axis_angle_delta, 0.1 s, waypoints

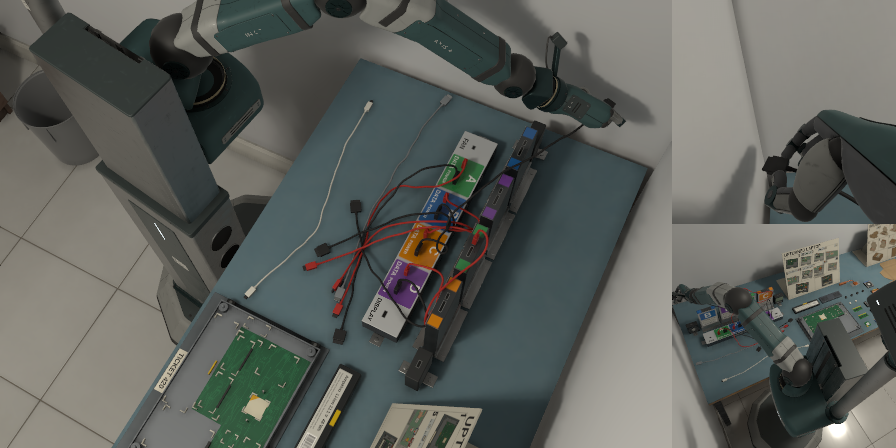R 493 -649 185, 68 -15 -71, -20 -98 1, 10, tips 16 29 107, 18 63 110, 6 45 62. Base. Camera -439 -826 1431, 31 32 -89, 60 -79 -7

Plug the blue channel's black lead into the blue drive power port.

position: 0.0 0.0 -0.1; rotation: 0.71 0.65 0.27 0.6; gripper: 0.0; thumb: 0.0 0.5 -0.3; index: 0.2 -1.1 -0.5; middle: 0.0 -0.1 0.1
base: -6.4 -0.1 2.4
